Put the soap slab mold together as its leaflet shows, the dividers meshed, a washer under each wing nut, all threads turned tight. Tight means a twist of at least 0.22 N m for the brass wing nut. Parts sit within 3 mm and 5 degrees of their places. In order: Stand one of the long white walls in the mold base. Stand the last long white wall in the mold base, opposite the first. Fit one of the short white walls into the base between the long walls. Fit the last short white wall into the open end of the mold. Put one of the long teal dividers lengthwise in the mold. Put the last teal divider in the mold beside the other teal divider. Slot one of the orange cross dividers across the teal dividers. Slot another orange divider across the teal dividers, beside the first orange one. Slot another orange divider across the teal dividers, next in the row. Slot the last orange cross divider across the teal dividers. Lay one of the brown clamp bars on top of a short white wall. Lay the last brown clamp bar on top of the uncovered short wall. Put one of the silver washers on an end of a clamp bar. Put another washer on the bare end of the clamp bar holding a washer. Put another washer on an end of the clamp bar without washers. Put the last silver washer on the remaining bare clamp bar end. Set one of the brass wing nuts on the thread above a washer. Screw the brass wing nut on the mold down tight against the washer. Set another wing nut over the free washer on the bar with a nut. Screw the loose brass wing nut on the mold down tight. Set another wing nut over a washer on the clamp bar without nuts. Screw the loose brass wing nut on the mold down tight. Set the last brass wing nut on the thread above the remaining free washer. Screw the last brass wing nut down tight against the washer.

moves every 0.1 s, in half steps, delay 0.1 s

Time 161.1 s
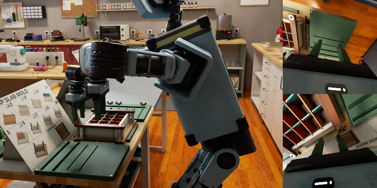C515 R423621590500600501452501413040e472559649 L457596528501600501480501402050e474531454

R544500480500492498500
R532500465500492498500
R513500458500492500500
R492500459500492500500
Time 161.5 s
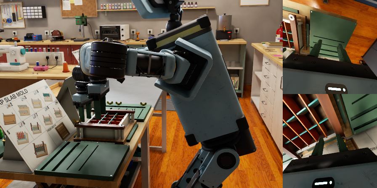C515 R431621585500600501457501410040e472559651 L457596528501600501480501402050e474531454

R474500465500492500500
R461500482500492500500
R452500502500494500500
R451500521500494502500
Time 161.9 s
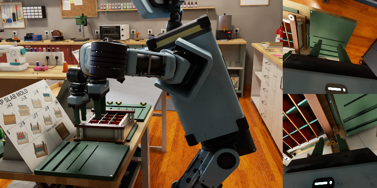C515 R425621580500600502462502407040e471559642 L457596528501600501480501402050e474531454

R459500531500492502500
R480502538500492500500
R501500544500494500500
R522500536500494500500
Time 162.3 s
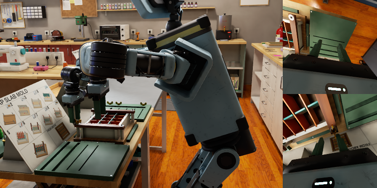C515 R419621586500600501468501405041e471559641 L457596528501600501480501402050e474531454

R538500522500494500500
R546502505500492500500
R546500489500492500500
R536500472500492498500
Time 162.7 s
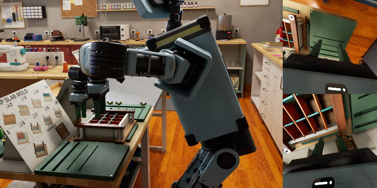C515 R426621590499600501472501404040e472559651 L457596528501600501480501402050e474531454

R518500461500492498500
R499500456500492500500
R481500460500492500500
R465500477500492500500
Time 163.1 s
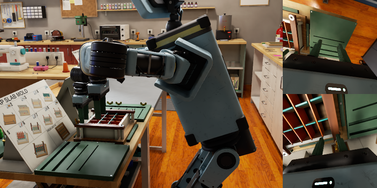C515 R429621582500600502478501402039e472559648 L457596528501600501480501402050e474531454

R458500496500494500487
R470500497
R488500491
R500500492
